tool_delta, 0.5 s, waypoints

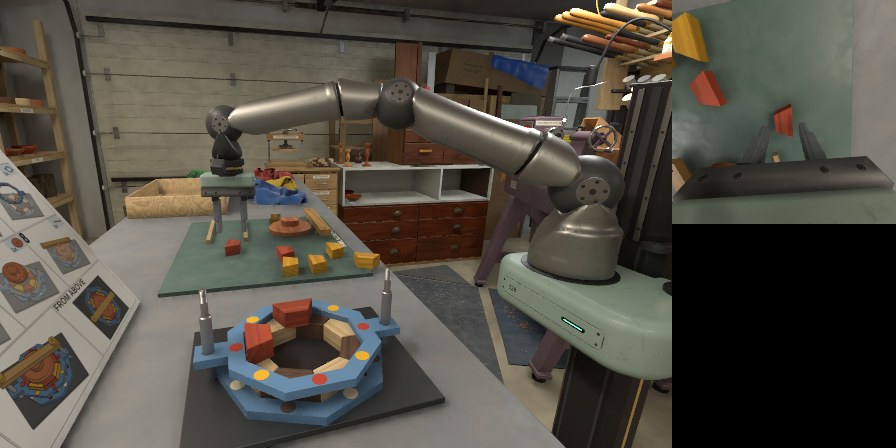R -233 222 767, 0 100 -1, -98 0 -18, 42. Base. Camera 293, 0 27 96, 100 -1 0

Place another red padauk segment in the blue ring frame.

R498499538 B500500500
